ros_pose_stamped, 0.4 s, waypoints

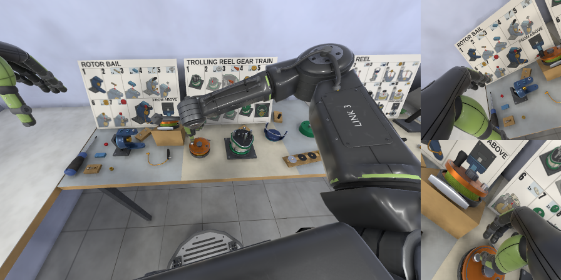R 502 -29 65, -1 0 -100, 99 -11 -1, 20, tips 15 29 124, 24 65 125, 6 65 125, -10 40 66, -21 39 59. L 416 262 328, 0 0 -100, -100 0 0, 96, tips 15 12 123, 21 -106 124, 4 -106 125, -13 -107 122, -28 -104 102. Base. Camera 98 -16 495, 64 -15 -75, -22 -98 0
right_pose: {position: {x: 0.5023, y: -0.0293, z: 0.0649}, orientation: {x: -0.744, y: -0.668, z: 0.004, w: 0.005}}
right_gripper: {position: 0.0204}
right_thumb: {thumb_x: 0.0146, thumb_y: 0.0292, thumb_z: 0.1243}
right_index: {index_x: 0.0243, index_y: 0.0647, index_z: 0.1255}
right_middle: {middle_x: 0.0062, middle_y: 0.0646, middle_z: 0.1253}
right_ring: {ring_x: -0.0096, ring_y: 0.0398, ring_z: 0.0657}
right_little: {little_x: -0.0210, little_y: 0.0391, little_z: 0.0593}
left_pose: {position: {x: 0.4163, y: 0.2617, z: 0.3284}, orientation: {x: 0.708, y: -0.707, z: -0.001, w: 0.001}}
left_gripper: {position: 0.0960}
left_thumb: {thumb_x: 0.0151, thumb_y: 0.0120, thumb_z: 0.1231}
left_index: {index_x: 0.0211, index_y: -0.1057, index_z: 0.1242}
left_middle: {middle_x: 0.0040, middle_y: -0.1062, middle_z: 0.1253}
left_ring: {ring_x: -0.0125, ring_y: -0.1069, ring_z: 0.1215}
left_little: {little_x: -0.0281, little_y: -0.1044, little_z: 0.1022}
base: {forward: 0.0000, left: 0.0000, turn_left: 0.000}

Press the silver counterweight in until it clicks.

right_pose: {position: {x: 0.5011, y: -0.0259, z: 0.0533}, orientation: {x: -0.744, y: -0.668, z: 0.005, w: 0.004}}
right_thumb: {thumb_x: 0.0146, thumb_y: 0.0290, thumb_z: 0.1243}
right_index: {index_x: 0.0242, index_y: 0.0645, index_z: 0.1255}
right_middle: {middle_x: 0.0061, middle_y: 0.0650, middle_z: 0.1253}
right_ring: {ring_x: -0.0096, ring_y: 0.0398, ring_z: 0.0656}
right_little: {little_x: -0.0207, little_y: 0.0391, little_z: 0.0593}
left_pose: {position: {x: 0.4166, y: 0.2618, z: 0.3283}, orientation: {x: 0.708, y: -0.707, z: -0.001, w: 0.001}}
